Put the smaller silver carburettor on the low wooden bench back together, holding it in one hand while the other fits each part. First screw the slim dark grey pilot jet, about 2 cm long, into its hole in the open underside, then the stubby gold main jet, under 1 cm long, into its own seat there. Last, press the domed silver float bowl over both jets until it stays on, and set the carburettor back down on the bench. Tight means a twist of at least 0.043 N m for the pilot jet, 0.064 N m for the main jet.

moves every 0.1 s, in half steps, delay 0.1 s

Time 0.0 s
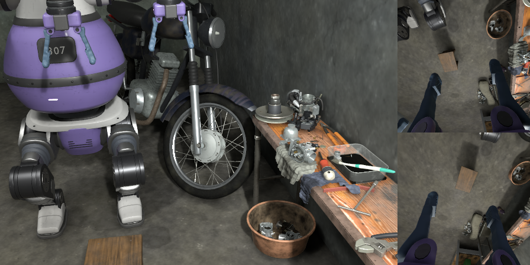C526 R415575511500600500598500518100e336511515 L478576553500600500598500518100e524511618

hold
R500506500 L500506500
R500518500e500518500 L500518500e500518500
R500530500e500532500 L500528500e500532500
R500530500e500532500 L500530500e500534500
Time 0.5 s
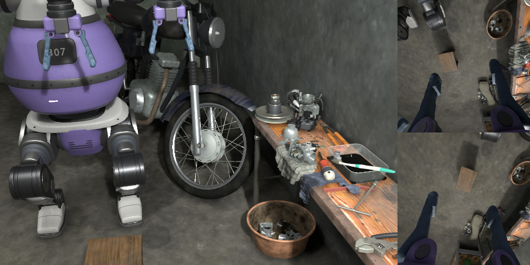C526 R415578511500600500598500518100e336512515 L478580553500600500598500518100e524513618

R500518500e500518500 L500518500e500520500
L500506500
hold
R500500500
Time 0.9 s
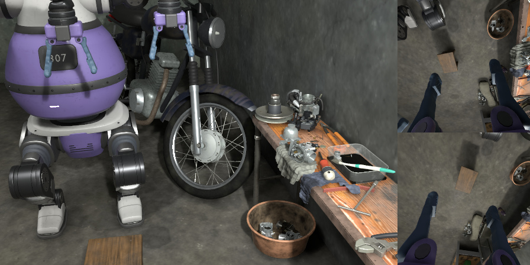C526 R415581511500600500598500518100e336517515 L478583553500600500598500518100e524518618

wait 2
L511508498499498498500
L524516498496496498460
L545530494491494496460
L566544489487492494460
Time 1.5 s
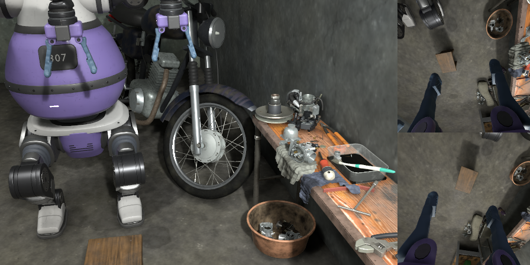C526 R415581511500600500598500518100e336517515 L481584553501600499598499520100e524520620

L575552486487490494460e508662542
L580556486486490492478e490670538
L587562486483488491500e473644546
L595566488482484490500
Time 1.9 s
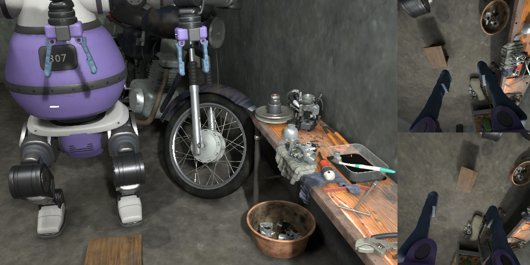C526 R415581511500600500598500518100e335517515 L494594550505599490597498526057e525553629

L601568487482484490500
L603568486481486491500
L601568487481486491500e462562534
L601568487479486492500
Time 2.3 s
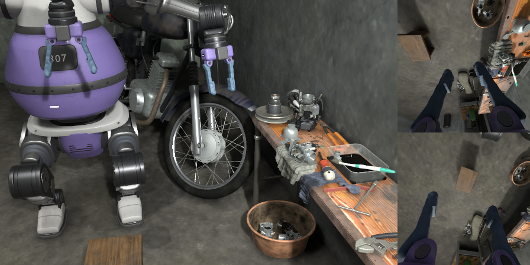C526 R415581511500600500598500518100e336517515 L518610547513596476593497538046e518573638

L602568484479486492500
L603568486479486492500
L602568484479486492500
L602566484478488494500
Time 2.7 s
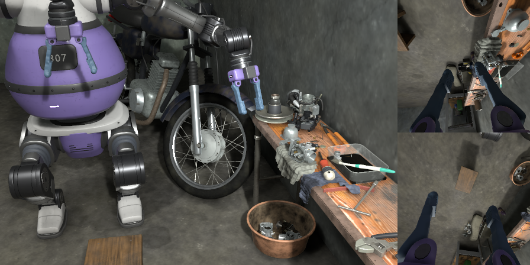C526 R415581511500600500598500518100e336517515 L540625544521591464588499548046e511583642

L594560487478488494500
L582554489481490495500
L562540491486492496500
L543524494491494496500
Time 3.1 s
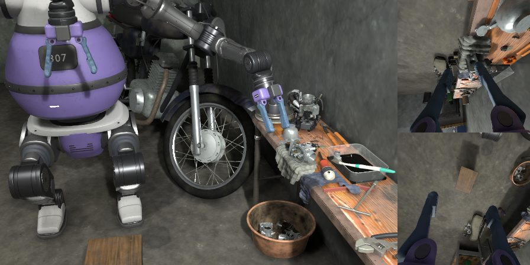C526 R415581511500600500598500518100e336517515 L560639541527584453584503554046e508589638

L524512498494496497500
hold
hold
hold
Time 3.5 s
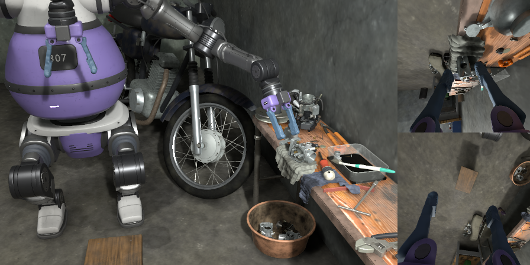C526 R415581511500600500598500518100e336517515 L566643541530581450582505557046e507591636

hold
L502504496
L503510494
L506518490
L509524488
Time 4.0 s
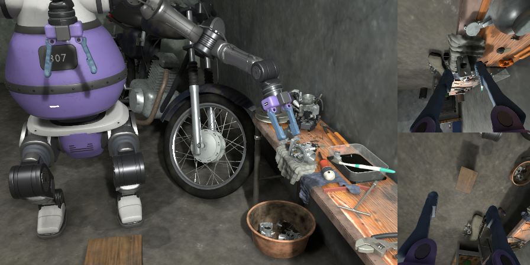C526 R415581511500600500598500518100e336517515 L567644540530581450582505557046e507592635

L510528482
L509532481
L508526486
L507516491
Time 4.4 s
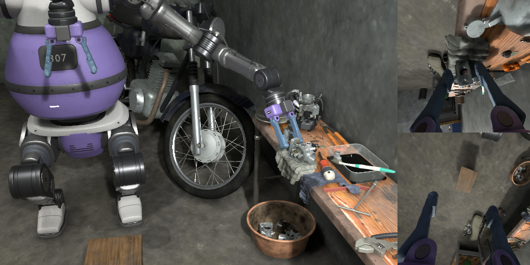C526 R415581511500600500598500518100e336517515 L569650536530581450582505557046e507594629

L504508495
hold
hold
hold
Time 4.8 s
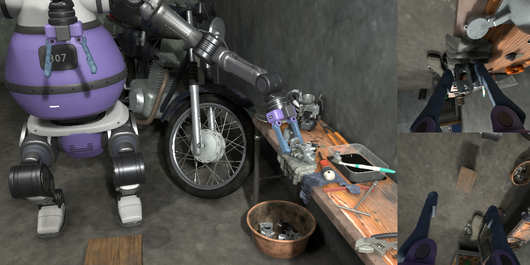C526 R415581511500600500598500518100e336517515 L570652535530581450582505557046e507595627

hold
hold
hold
L500500500500500500460
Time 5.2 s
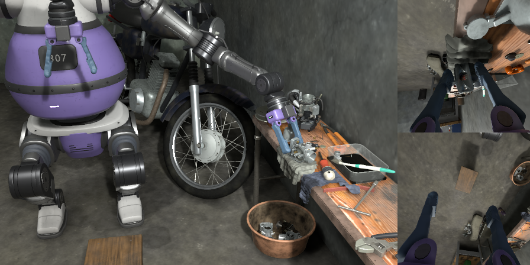C526 R415581511500600500598500518100e336517515 L570652535530581450582505557046e507595627

L500500500500500500460
L500500500500500500460
L500500500500500500470
hold
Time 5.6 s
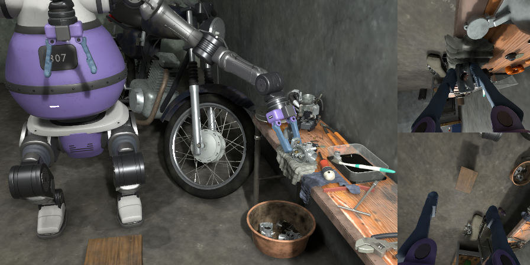C526 R415581511500600500598500518100e336517515 L570652535530581450582505557029e507595627

hold
hold
hold
hold
L500490500
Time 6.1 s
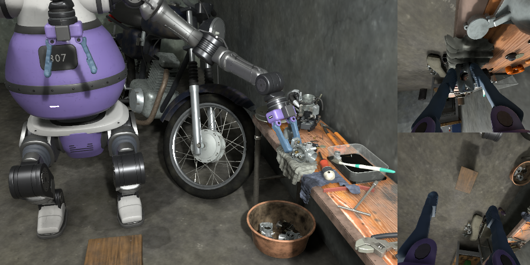C526 R415581511500600500598500518100e336517515 L570652535530581450582505557028e507595627

L498480501
R504502500500504496500 L495462499498502501500
R509506499501508490500 L485448495493502504500
R517512497504516479500 L462442490485504511500
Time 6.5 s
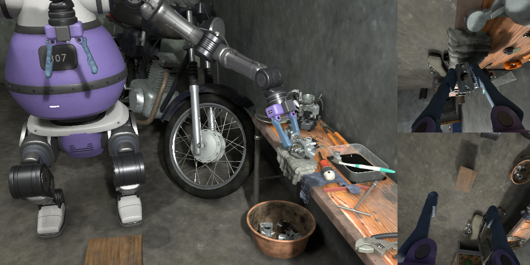C526 R416582511502600500599498516100e335517515 L569647535529581449583506556028e508593628

R526518494505526469500 L438446485476506519500
R536522495508532463500 L412456480470510527500
R541524495511534456500 L390466474463512536500
R542526492515536454500 L382470472460514539500
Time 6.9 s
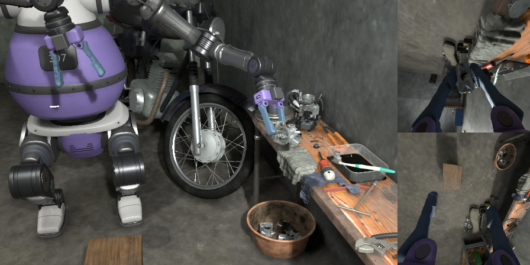C526 R423586510527596503596473495100e329522512 L552636531512573433582530548028e505594636

R542526492519536454500 L380470473461516541500
R541526495523532456500 L380470473462516543500
R541524495525530455500 L380468473462518543500
R540524493527530454500e474564495 L378468474465520544500
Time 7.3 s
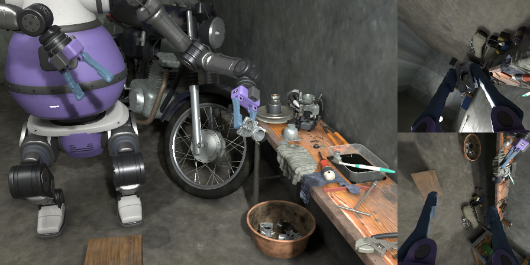C526 R432592508558581506577447465100e321534510 L526630525484550415571566525028e493604640

R540524493529528455500 L378468474468522544500
R540522493532524456500 L378466474468524544500
R540522493535522456500 L377468477470524543500
R540522493536518455500 L380468477472526544500
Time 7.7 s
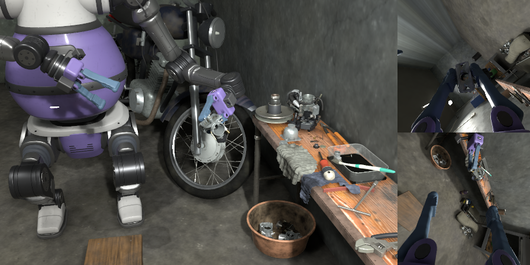C526 R441597507583555508547438438100e317550510 L499622519457518411547588496028e480614636

R541522495536516455500 L383468478472528544500
R538522494538514457500 L396472480476526537500
R537522492539510459500 L412476484480524530500
R533522492536506463500 L438484490487518521500
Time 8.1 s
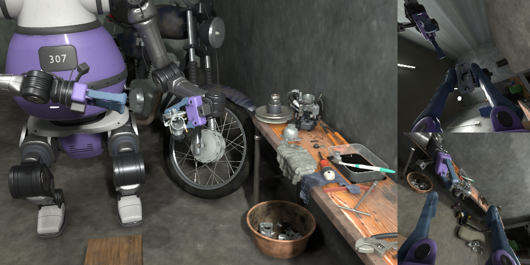C526 R450602505597523509520449417100e318580518 L475616515440486421515595472028e467620628

R527518495531504466500 L464490493493510511500
R517512497523504475500 L485494497496504505500
R511508498513502486500 L496498500
R506502499505500493500
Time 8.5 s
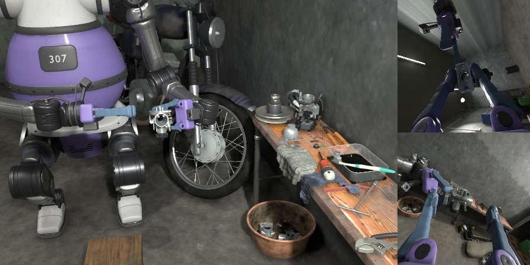C526 R455605504600500508508465407100e328602536 L468614514436477427505594466028e463622623

L500500500
hold
hold
R504500502 L495494499
R506500503 L487488498497502499500
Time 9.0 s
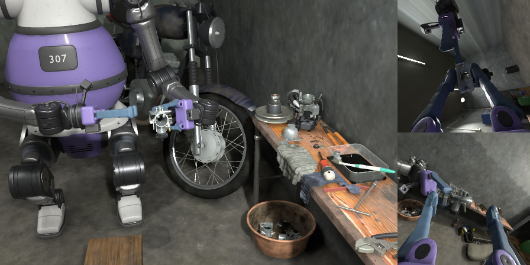C526 R456605504600498509507466406100e330603538 L468614514436477427505594466028e463622623

R506498503 L480480498495502499500
L476474495495500499500
L479478496
R500500500 L486484496497500499500
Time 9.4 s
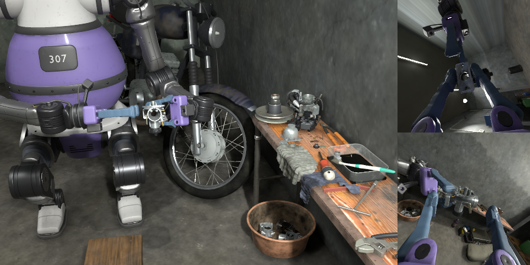C526 R457605505600498509507466406100e331603538 L463610513435476428506593464028e461622623

L492492498
hold
hold
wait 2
Re494490490
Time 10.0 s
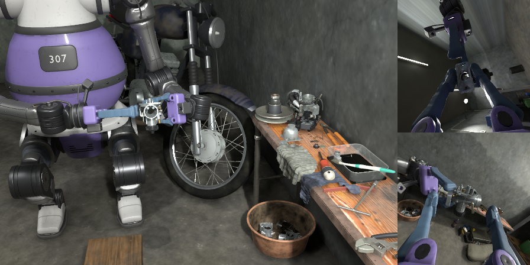C526 R457605504600498509507466406100e331603538 L462608512435475428506593463028e461623623

Re490484483
R502500499
R506502499
R514500501 L500498500
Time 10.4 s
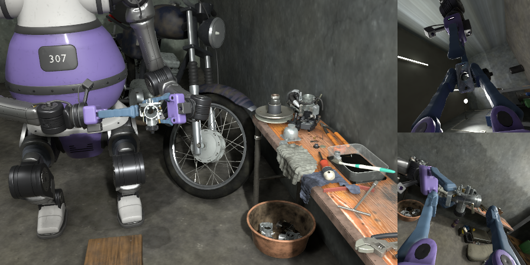C526 R457605504600498509507466406100e330601536 L462609512435475428506593463028e461622623

R524500502
R533500501
R540500502e541484499
R544500504e545480497
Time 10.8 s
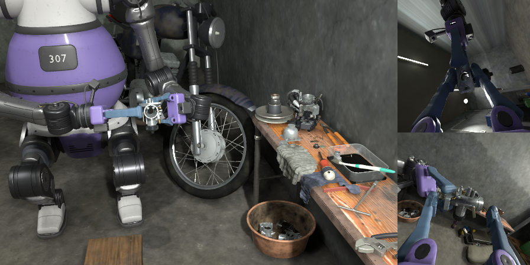C526 R462605505600498509507466406100e336600537 L462608512435475428506593463028e461622623

R544500504
R539500503
R529498502
R517500502
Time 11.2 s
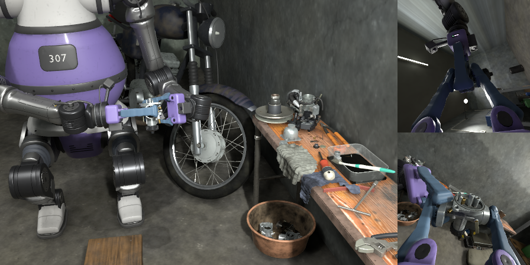C526 R471605505600497509507466406100e346596537 L462608512435475428506593463028e461622623

R508500502
hold
hold
R499500498500500500460
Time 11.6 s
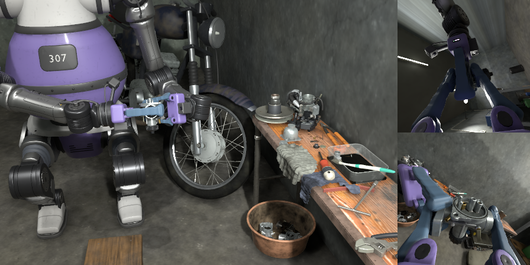C526 R474605506600498509507466406100e349596538 L462608512435475428506593463028e461622623

R499500498500500500460
R500500500500500500460
R500500500500500500490
R500500500500500500490
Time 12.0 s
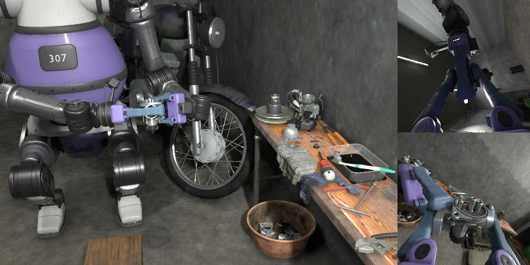C526 R474605506600498509508466406084e349596538 L462608512435475428506593463028e461622623

R500500500500500500490
R500500500500500500490
hold
hold
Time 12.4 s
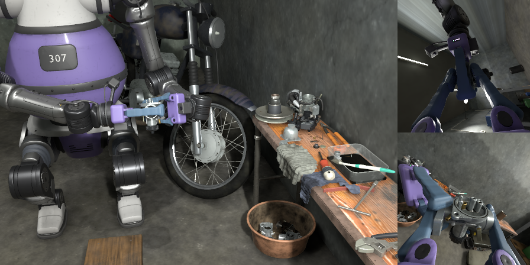C526 R474605506600498509508466406084e349596538 L462608512435475428506593463028e461622623

hold
hold
L500500500500500500518
hold
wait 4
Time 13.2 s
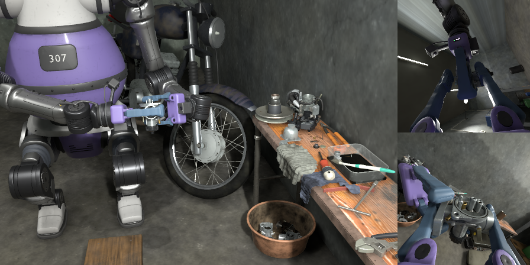C526 R474606506600498509508466406084e349596538 L462608512435475428506593463046e461622623

L502502503
L507502508
R500498500 L516506516
L531510528502500499500
L550514538504498495500e530490531
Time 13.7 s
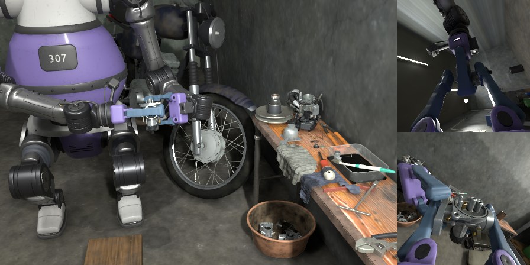C526 R474606506600497509508466406084e349596538 L464609514435475428506593463046e461622625

L571516542511494491500
L591516541518492487500
L607514537524488481500
L611514532529486478500
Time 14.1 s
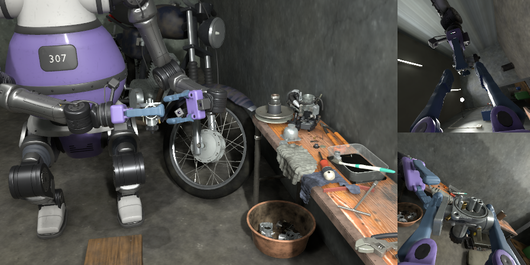C526 R474605506600498509508466406084e349596538 L479613523437486424513595472046e470619632

L604512527527486479500
L587510521523488484500
L559508514516490488500
L535504508509494492500
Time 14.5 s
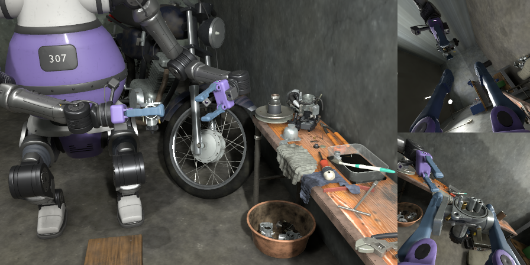C526 R474605506600497509508466406084e349596538 L499615529444509418528596491046e483611639

L513502502
hold
L498500501
hold
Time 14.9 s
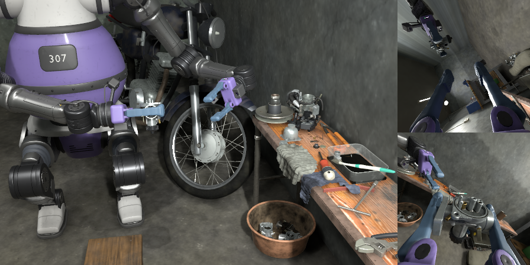C526 R474606506600498509508466406084e349596538 L506616531447516417532595498046e486609640

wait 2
L499500498501500502500
L499504494504500507500
L499508487510500513500e517492493
L498514480517500518500e524488490
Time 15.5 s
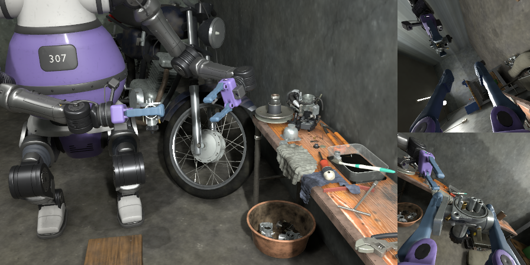C526 R474605506600498509508466406084e349596538 L506617530447516417529596500046e486609639

L499520475523500524500e528486484
L500526472529498529500e532484479
L503532470536496534500e537478476
L508538470544492535500e542474473
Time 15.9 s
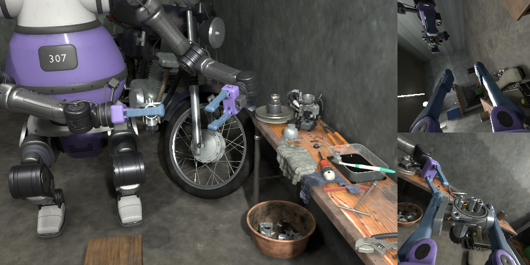C526 R474606506600498509508466406084e349596538 L506622524443521420509598519046e492606636

L516544472549488536500e547470473
L525548479554484538500e548464472
L538552485559478537500e548458472
L552556493561470536500e548452472
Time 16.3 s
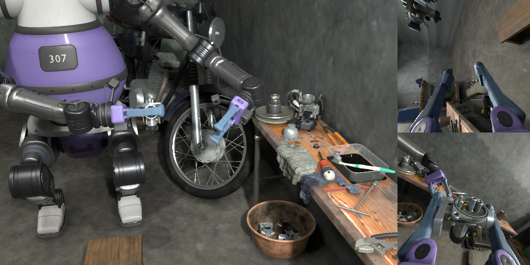C526 R474606506600498509508466406084e349596538 L510632518443534425478581554046e502600629

L568556504561464534500e548448474
L585550515564458530500e544444476
L601544526562450526500e542440480
L614536540556444520500e540438488
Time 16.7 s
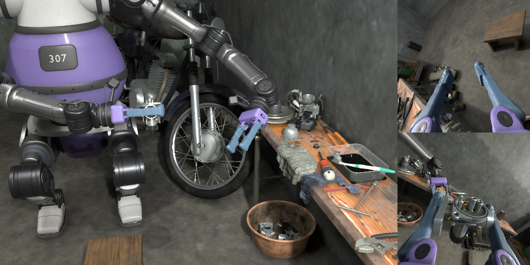C526 R474605506600498509508466406084e349596538 L527644520453555431442539571046e512588623

L624524550550440517500e534440491
L633512557545438513500e530440492
L634500563538436510500e527442495
L628490569532438507500e522446501
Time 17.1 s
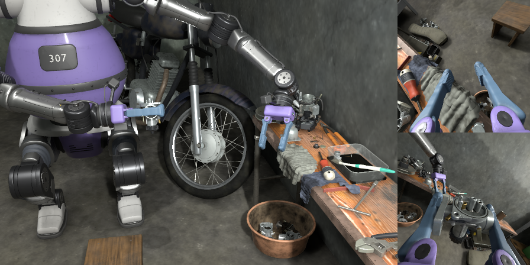C526 R474606506600498509508466406084e349596538 L555648532475575439411507545046e520575621

L619480569524442505500e517450502
L609474568519446501500e513456506
L594472561514454501500e509464504
L574476552509462499500e507470505
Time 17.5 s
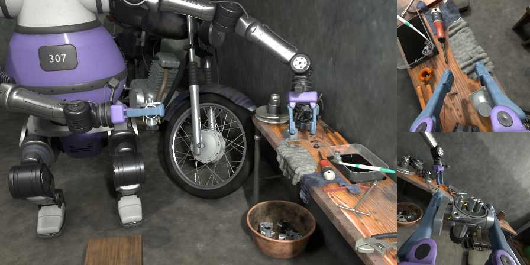C526 R474605506600498509508466406084e349596538 L580644547497584446400499503046e524564621

L555478539506472499500e505476504
L534486526504482500500
L516494511502492499500
hold
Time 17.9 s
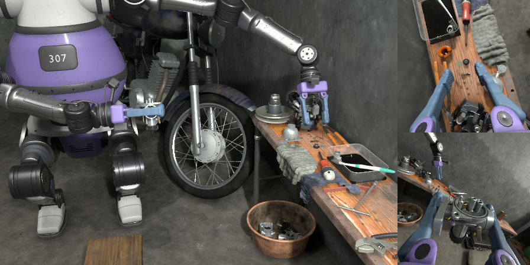C526 R474605506600497509508466406084e349596538 L591640555507586450401499485046e525559622

hold
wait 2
L500504500
L500512500500500500471
L500526500
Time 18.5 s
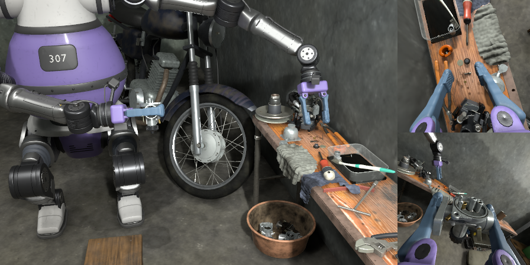C526 R474605506600497509508466406084e349596538 L591640555508586450401500485046e525560622

L500538500
L499542498
L497540499502498499500
L500528500
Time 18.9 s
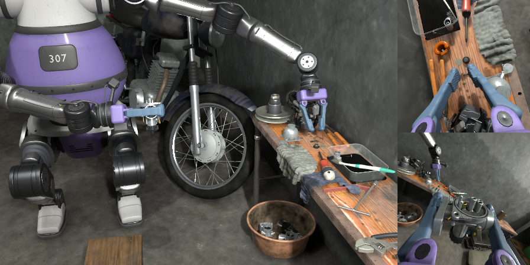C526 R474606506600498509508466406084e349596538 L591647555507586450401500485017e523566618

L500516500
L500508500
hold
hold
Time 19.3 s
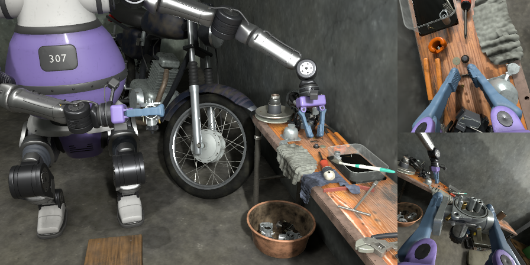C526 R474605506600498509508466406084e349596538 L591652555508587451401500484017e522570616

hold
L498502501
L496508500500502500500
L495510499
L496508498
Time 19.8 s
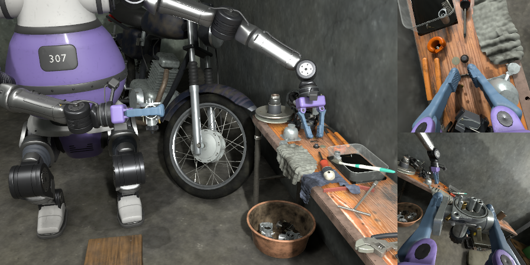C526 R474605506600498509508466406084e349596538 L591653555508587451401500484017e522570616

hold
hold
hold
L498506501
L500512500
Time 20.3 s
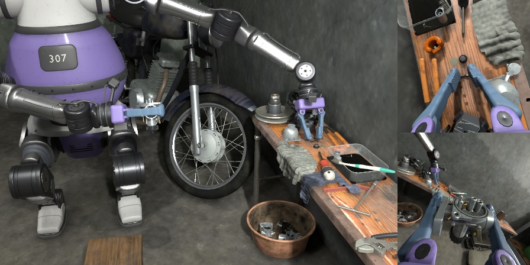C526 R474605506600498509508466406084e349596538 L590654555508587451401500485017e522571616

L502510499
L504504500
L505504501
L505504501500500500492
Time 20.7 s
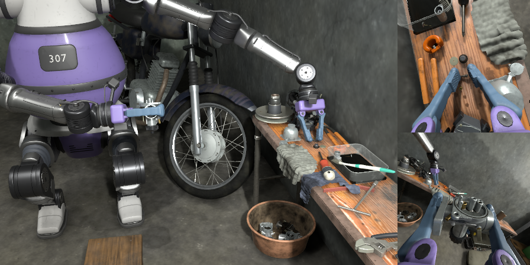C526 R474605506600497509508466406084e349596538 L591655555508587451401500485017e521572613

L504502500
L504500500500500500489
L504496500
L504490500
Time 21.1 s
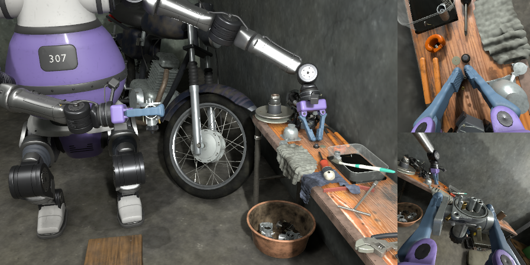C526 R474605506600497509508466406084e349596538 L592655555508587451401500485004e521574611

hold
L501496502500500500497
hold
hold
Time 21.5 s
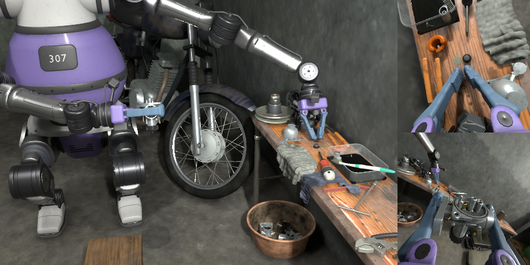C526 R474605506600497509508466406084e349596538 L592654555508587451401500485003e521573611

hold
R502498499505500501500 L500490500
R502498499511500503500 L500478500
R499498498515500503500 L500458500
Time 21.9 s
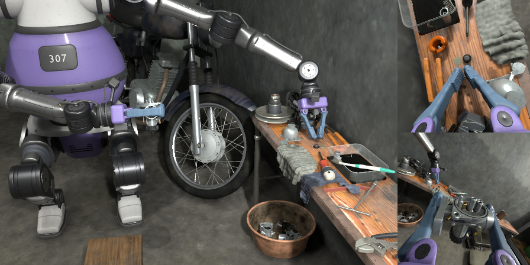C526 R474605506600498509508469405084e349596538 L592653555508587451401500485003e521572612

R499500498518500503500 L500442500500502500500
R501498497521500504500 L494432497500510496500
R501498497523500503500 L484434493501520490500
R502500499523500503500 L472444488505538481500
